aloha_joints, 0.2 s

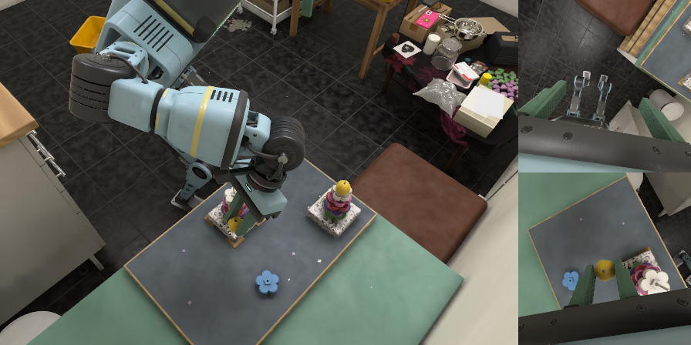R joints 1 129 26 90 105 -99 -40, 475 -520 147, -24 -39 -89, -84 54 -1, 29. L joints 160 1 -75 67 120 -115 78, 431 -35 345, 0 0 -100, 0 -100 0, 110. Torso joints 295. Base. Camera 648 -824 835, -22 52 -83, 90 42 2
[2.788, 0.009, -1.313, 1.167, 2.094, -2.008, 1.361, 1.00, 0.012, 2.258, 0.459, 1.565, 1.834, -1.722, -0.700, 0.26, 0.295, 0.000, 0.000, 0.000]

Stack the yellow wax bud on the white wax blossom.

[2.788, 0.009, -1.313, 1.167, 2.094, -2.008, 1.361, 1.00, 0.136, 2.222, 0.477, 1.718, 1.775, -1.733, -0.851, 0.17, 0.295, 0.000, 0.000, 0.000]
